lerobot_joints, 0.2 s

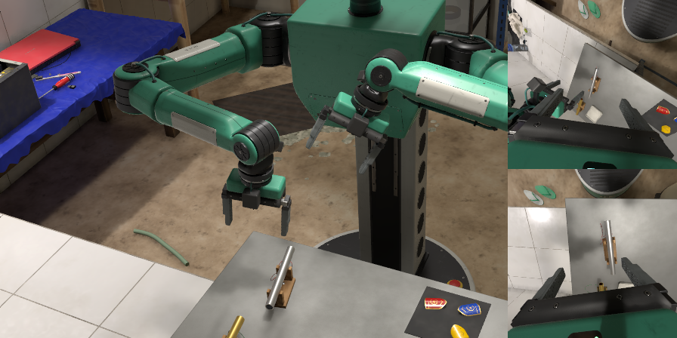R joints 98 23 -92 98 -85 95 -115, 567 -56 172, 2 -10 -99, -17 98 -10, 110. L joints 101 46 -75 132 -83 76 -76, 436 77 288, 25 -43 -87, -20 86 -48, 110. Torso joints 565. Camera 1621 599 1210, -69 -42 -59, -45 89 -11
{"right_j1.pos": 98.0, "right_j2.pos": 23.0, "right_j3.pos": -91.8, "right_j4.pos": 98.0, "right_j5.pos": -85.5, "right_j6.pos": 95.5, "right_j7.pos": -115.4, "right_grip.pos": 100, "left_j1.pos": 101.3, "left_j2.pos": 46.1, "left_j3.pos": -74.5, "left_j4.pos": 131.7, "left_j5.pos": -82.6, "left_j6.pos": 76.0, "left_j7.pos": -75.7, "left_grip.pos": 100, "t1.pos": 565.3}

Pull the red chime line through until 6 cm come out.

{"right_j1.pos": 97.9, "right_j2.pos": 23.1, "right_j3.pos": -91.9, "right_j4.pos": 98.0, "right_j5.pos": -85.6, "right_j6.pos": 95.5, "right_j7.pos": -115.5, "right_grip.pos": 100, "left_j1.pos": 101.3, "left_j2.pos": 46.1, "left_j3.pos": -74.5, "left_j4.pos": 131.7, "left_j5.pos": -82.6, "left_j6.pos": 76.0, "left_j7.pos": -75.6, "left_grip.pos": 100, "t1.pos": 565.3}
